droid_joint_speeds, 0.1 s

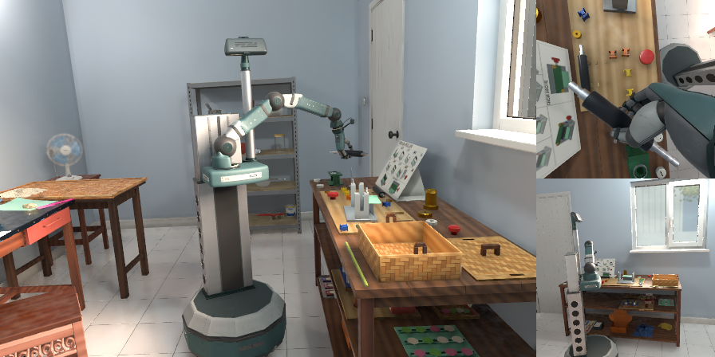R joints -89 47 64 56 160, 81 711 230, -19 75 -64, 26 -59 -77, 28, tips 16 25 124, 23 69 125, 6 68 125. Torso joints 608. Base. Camera 1925 -509 543, -91 36 -20, 37 93 -5

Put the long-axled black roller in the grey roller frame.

[0.00, 0.00, 0.00, 0.00, 0.00, 0.86, 0.000, 0.000, 0.000, 0.000, 0.000, 0.000, 0.000, 0.000, 0.000, 0.000, 0.000, 0.000, -0.62]
